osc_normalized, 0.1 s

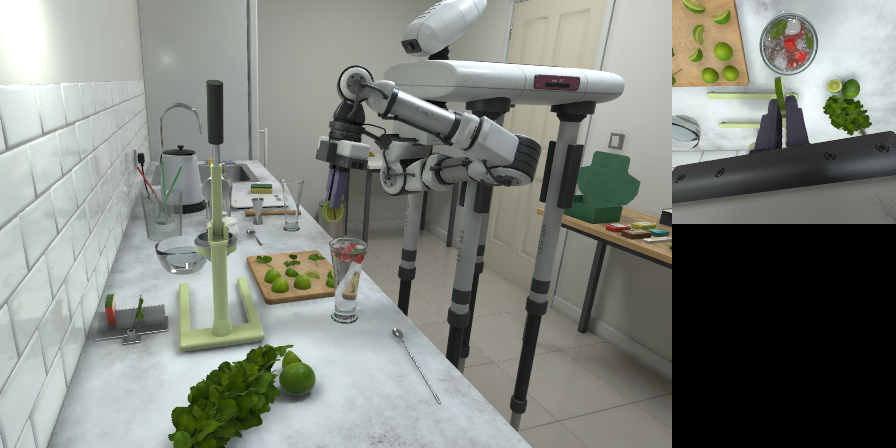R 536 282 1158, 17 5 -98, -27 96 0, 7. Base. Camera 803 1094 1376, -31 -90 -30, -95 31 4

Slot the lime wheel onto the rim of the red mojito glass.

[-0.031, 0.021, -0.011, -0.007, 0.013, -0.003, 0.86, 0.000, 0.000, 0.000]
